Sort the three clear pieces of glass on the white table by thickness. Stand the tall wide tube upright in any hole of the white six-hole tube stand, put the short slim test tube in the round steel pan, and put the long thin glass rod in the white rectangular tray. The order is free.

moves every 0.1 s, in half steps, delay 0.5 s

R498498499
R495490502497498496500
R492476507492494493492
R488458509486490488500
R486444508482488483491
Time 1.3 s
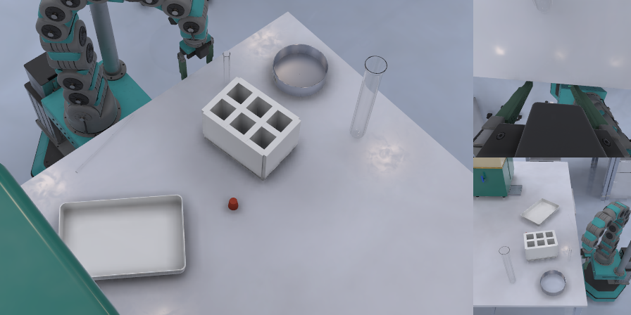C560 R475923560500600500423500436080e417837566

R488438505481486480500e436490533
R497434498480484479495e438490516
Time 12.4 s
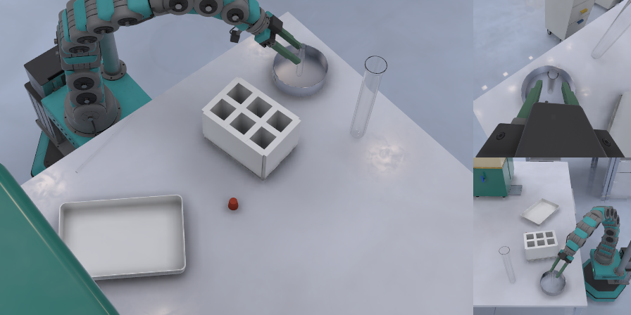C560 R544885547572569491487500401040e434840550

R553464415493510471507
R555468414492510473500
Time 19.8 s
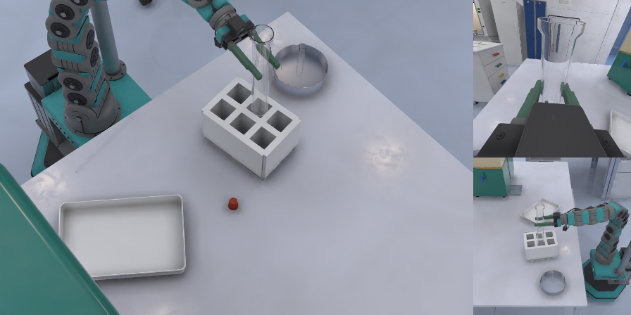C560 R522835492560517422421500439041e422834566

R497536498e501508498
R498526499e501504498
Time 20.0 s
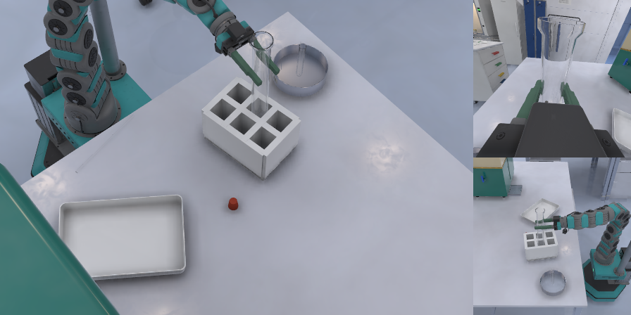C560 R522841493560516422421500439041e422836569

R499518502502500501521e502504501
R499508502e502502501
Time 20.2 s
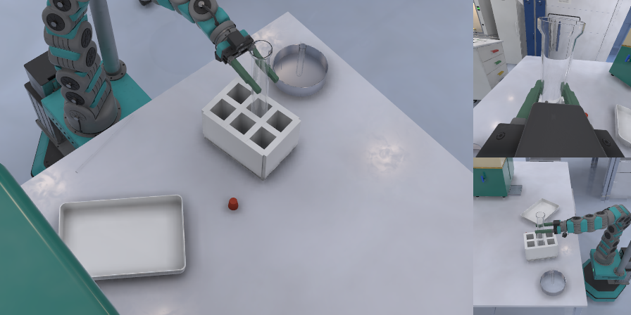C560 R521850493560516422421500439041e423839572

hold
hold
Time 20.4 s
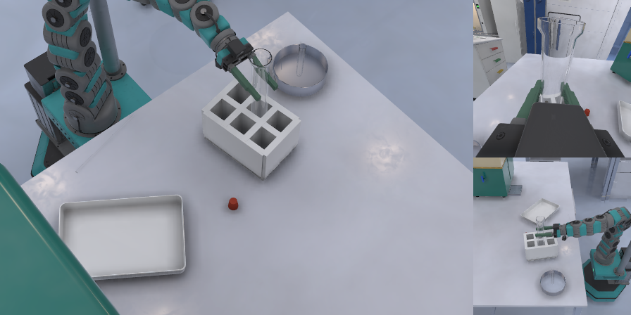C560 R521856492560517422421500439041e424841574

hold
hold
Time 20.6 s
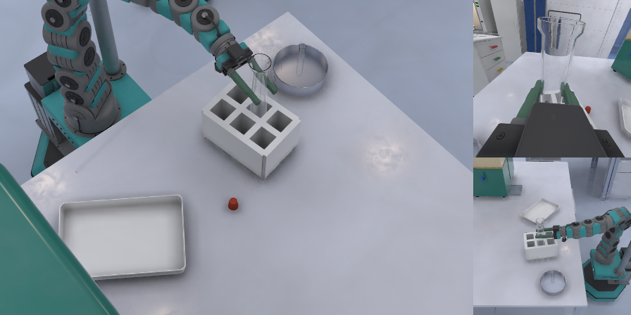C560 R521859492560517422421500439041e424842574

hold
hold
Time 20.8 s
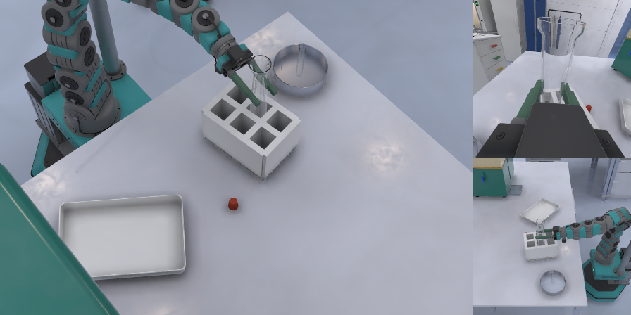C560 R521860492560517422421500439041e425842575

hold
hold
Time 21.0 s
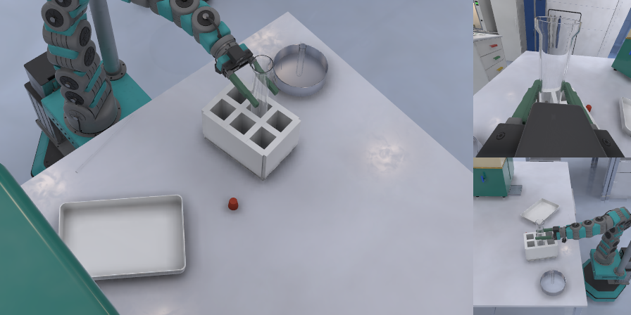C560 R521860492560518422421500439053e425842574

hold
hold
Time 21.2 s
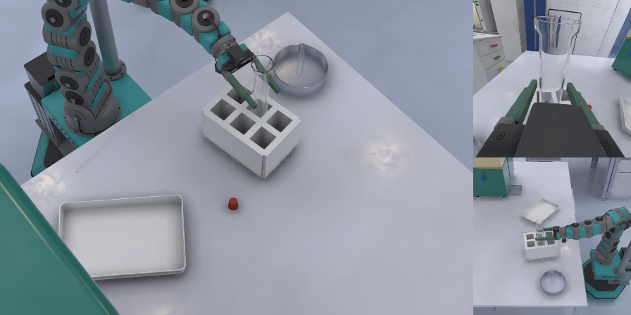C560 R521860493560518422421500439062e425842574

R484494516e480496507
R468490537e458492513
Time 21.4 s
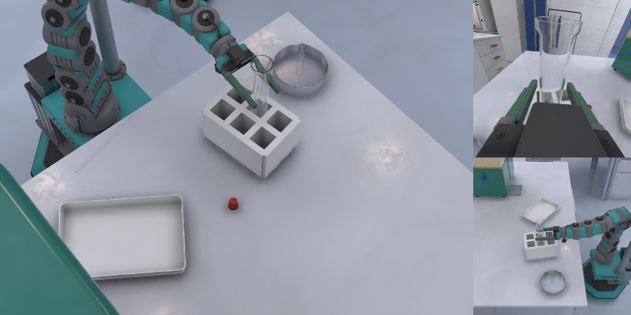C560 R521860493560518422421500439062e425842574

R452486553500502500500e443490516
R444488558502506501496e441490519
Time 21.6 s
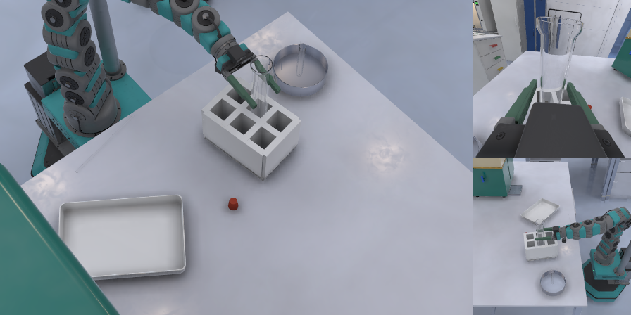C560 R521860493560518422421500439062e425842574

R441496543509518505500
R441506519513530510493
